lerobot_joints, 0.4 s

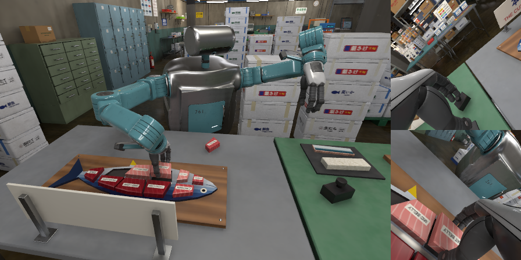R joints 110 46 -92 75 125 -111 -117, 509 -290 56, 0 0 -100, -89 46 0, 52, tips 15 11 125, 21 78 125, 5 78 126. L joints 127 49 -78 100 88 -84 34, 576 202 242, 1 0 -100, -94 34 -1, 45, tips 15 -16 124, 21 -77 126, 4 -77 126. Torso joints 152. Base. Camera 1062 -334 492, -84 25 -48, 30 95 -2
{"right_j1.pos": 110.2, "right_j2.pos": 45.6, "right_j3.pos": -91.9, "right_j4.pos": 74.8, "right_j5.pos": 124.8, "right_j6.pos": -110.7, "right_j7.pos": -116.9, "right_grip.pos": 54, "right_thumb_x.pos": 15.5, "right_thumb_y.pos": 10.8, "right_thumb_z.pos": 124.5, "right_index_x.pos": 21.4, "right_index_y.pos": 78.0, "right_index_z.pos": 125.4, "right_middle_x.pos": 4.5, "right_middle_y.pos": 77.8, "right_middle_z.pos": 125.8, "left_j1.pos": 127.4, "left_j2.pos": 48.5, "left_j3.pos": -77.7, "left_j4.pos": 100.0, "left_j5.pos": 88.4, "left_j6.pos": -83.7, "left_j7.pos": 33.7, "left_grip.pos": 47, "left_thumb_x.pos": 15.0, "left_thumb_y.pos": -16.4, "left_thumb_z.pos": 124.4, "left_index_x.pos": 21.0, "left_index_y.pos": -77.2, "left_index_z.pos": 125.9, "left_middle_x.pos": 3.9, "left_middle_y.pos": -76.6, "left_middle_z.pos": 125.6, "t1.pos": 152.1, "forward.pos": 0.0, "left.pos": 0.0, "turn_left.pos": 0.0}

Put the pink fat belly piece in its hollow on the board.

{"right_j1.pos": 108.3, "right_j2.pos": 45.6, "right_j3.pos": -91.9, "right_j4.pos": 74.9, "right_j5.pos": 123.6, "right_j6.pos": -109.2, "right_j7.pos": -117.8, "right_grip.pos": 38, "right_thumb_x.pos": 15.5, "right_thumb_y.pos": 19.5, "right_thumb_z.pos": 124.3, "right_index_x.pos": 21.3, "right_index_y.pos": 73.8, "right_index_z.pos": 125.0, "right_middle_x.pos": 4.5, "right_middle_y.pos": 73.8, "right_middle_z.pos": 125.2, "left_j1.pos": 127.4, "left_j2.pos": 48.5, "left_j3.pos": -77.7, "left_j4.pos": 100.0, "left_j5.pos": 88.4, "left_j6.pos": -83.7, "left_j7.pos": 33.7, "left_grip.pos": 47, "left_thumb_x.pos": 14.8, "left_thumb_y.pos": -16.1, "left_thumb_z.pos": 124.3, "left_index_x.pos": 21.0, "left_index_y.pos": -77.3, "left_index_z.pos": 125.9, "left_middle_x.pos": 3.9, "left_middle_y.pos": -76.7, "left_middle_z.pos": 125.6, "t1.pos": 152.1, "forward.pos": 0.0, "left.pos": 0.0, "turn_left.pos": 0.0}
